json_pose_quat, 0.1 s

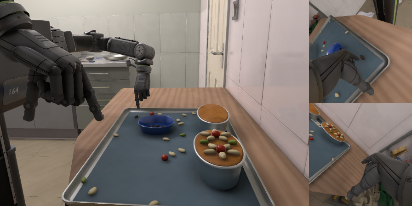R 418 -308 1166, 0 0 -100, 99 13 0, 61, tips 12 -11 103, 13 89 104, 5 36 62, -8 33 55, -18 33 50. L 348 388 992, 2 34 -94, 5 94 34, 60, tips 13 10 103, 13 -89 104, 5 -37 62, -8 -33 54, -18 -32 49. Base. Camera 607 -600 1273, -19 94 -28, 98 19 -2
{"right": {"position": [0.418, -0.308, 1.166], "rotation": [0.000, 0.661, 0.750, 0.001], "gripper": 0.061, "thumb": [0.012, -0.011, 0.103], "index": [0.013, 0.089, 0.104], "middle": [0.005, 0.036, 0.062], "ring": [-0.008, 0.033, 0.055], "little": [-0.018, 0.033, 0.050]}, "left": {"position": [0.348, 0.388, 0.992], "rotation": [0.006, 0.024, 0.985, 0.173], "gripper": 0.060, "thumb": [0.013, 0.010, 0.103], "index": [0.013, -0.089, 0.104], "middle": [0.005, -0.037, 0.062], "ring": [-0.008, -0.033, 0.054], "little": [-0.018, -0.032, 0.049]}, "base": [0.000, 0.000, 0.000]}

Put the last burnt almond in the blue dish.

{"right": {"thumb": [0.012, -0.010, 0.104], "little": [-0.018, 0.033, 0.049]}, "left": {"position": [0.348, 0.385, 0.991], "rotation": [0.001, 0.002, 0.986, 0.167], "gripper": 0.047, "thumb": [0.013, -0.001, 0.100], "index": [0.012, -0.080, 0.103], "ring": [-0.008, -0.033, 0.055], "little": [-0.017, -0.032, 0.049]}}
